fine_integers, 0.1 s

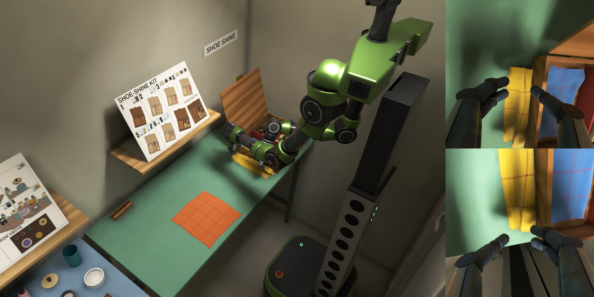R 398 10 936, 0 -17 -99, 2 -99 17, 34, tips 0 -26 146, 12 25 147, -12 25 147. L 595 8 935, 13 -17 -98, 1 -99 17, 35, tips 0 26 146, 12 -25 147, -12 -25 147. Base. Camera -289 1229 2240, 47 -59 -66, -78 -63 0
39786,1031,93594,29713,290,-19,3437,0,-2615,14583,1152,2543,14693,-1151,2521,14698,59480,833,93503,29668,346,1941,3462,0,2628,14583,1152,-2544,14666,-1151,-2545,14678,0,0,0

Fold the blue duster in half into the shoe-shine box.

39926,2743,90939,29395,284,5,3532,0,-2676,14582,1151,2613,14689,-1152,2581,14693,59365,2349,90819,29342,295,1547,3492,0,2646,14581,1152,-2601,14661,-1151,-2604,14673,-4,-4,0
